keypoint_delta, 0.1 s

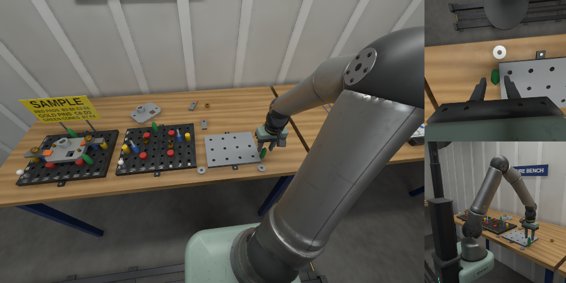R 228 592 439, 0 100 0, -99 0 -12, 40. Base. Camera 665, 0 78 63, 100 0 0

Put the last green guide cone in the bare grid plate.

R500522500
